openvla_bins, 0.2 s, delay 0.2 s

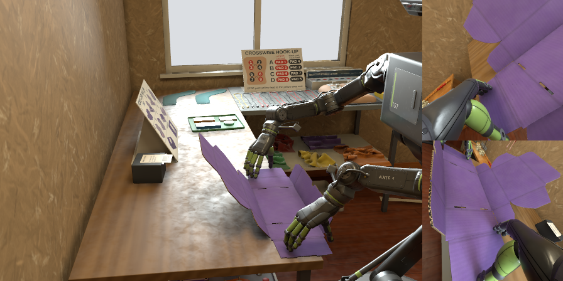R 198 114 1577, -1 94 34, -63 26 -73, 96, tips 15 -10 123, 21 106 124, 4 105 126, -13 107 122, -28 104 102. L 272 278 1137, 6 93 35, 99 -8 7, 96, tips 15 13 123, 21 -106 124, 3 -109 124, -12 -107 122, -27 -101 104. Base. Camera 1447, -2 -93 -36

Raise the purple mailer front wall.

138 111 120 131 153 132 254 127 125 129 128 128 128 128 130 128 128 128 128 128 128 128 128 128 128 128 128 128 255 128 128 128 128 128 128 128 128 128 128 128 128 128 128 128 128 128 128
